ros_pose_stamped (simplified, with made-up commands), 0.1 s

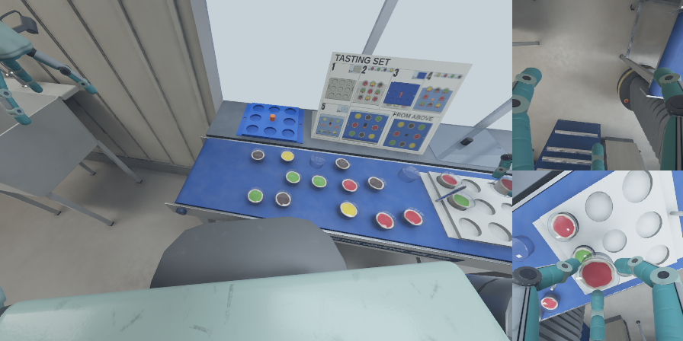R 268 -683 127, 0 1 -100, -95 -31 0, 48, tips 0 -33 146, 28 16 145, -27 15 145. L 520 457 271, 0 0 -100, 39 -92 0, 142, tips 0 82 147, 71 -41 147, -71 -41 147. Base. Camera 97 -7 503, 58 -5 -81, -8 -100 0
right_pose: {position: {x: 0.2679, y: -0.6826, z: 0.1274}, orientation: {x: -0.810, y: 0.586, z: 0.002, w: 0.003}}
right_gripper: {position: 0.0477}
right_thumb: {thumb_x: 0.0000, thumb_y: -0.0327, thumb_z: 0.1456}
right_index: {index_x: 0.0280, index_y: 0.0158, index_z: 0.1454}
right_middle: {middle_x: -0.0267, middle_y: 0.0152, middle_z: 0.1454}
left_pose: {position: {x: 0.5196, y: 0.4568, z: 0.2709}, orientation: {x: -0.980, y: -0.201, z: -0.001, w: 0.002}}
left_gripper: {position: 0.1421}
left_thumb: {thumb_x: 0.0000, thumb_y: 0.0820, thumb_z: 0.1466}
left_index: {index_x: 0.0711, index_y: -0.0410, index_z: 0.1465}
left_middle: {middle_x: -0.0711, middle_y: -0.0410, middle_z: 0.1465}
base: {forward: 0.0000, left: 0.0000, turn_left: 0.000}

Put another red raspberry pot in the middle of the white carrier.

right_pose: {position: {x: 0.2551, y: -0.7187, z: 0.0776}, orientation: {x: -0.810, y: 0.586, z: -0.001, w: 0.000}}
right_gripper: {position: 0.0325}
right_thumb: {thumb_x: 0.0000, thumb_y: -0.0183, thumb_z: 0.1405}
right_index: {index_x: 0.0090, index_y: 0.0038, index_z: 0.1374}
right_middle: {middle_x: -0.0096, middle_y: 0.0045, middle_z: 0.1384}
base: {forward: 0.0000, left: 0.0001, turn_left: 0.000}
